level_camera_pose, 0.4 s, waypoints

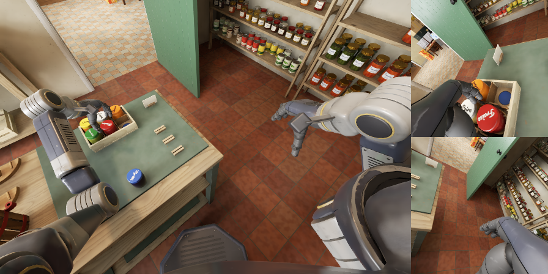R 215 380 269, 0 100 0, -18 0 98, 96, tips 15 -12 123, 21 106 124, 4 106 125, -13 107 122, -28 104 102. L -409 542 442, 0 100 0, -8 0 -100, 67, tips 15 -5 124, 23 -88 125, 6 -88 125, -10 -41 65, -21 -39 59. Base. Camera 1429, 0 83 56, 100 0 0
R554595317500600500482500598096t500500500i500500500m500500500r500500500l500500500 L398635360500600500492500400067t500500500i500500500m500500500r500500500l500500500 B500500500

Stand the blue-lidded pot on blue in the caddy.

L401628356500600500492500400067
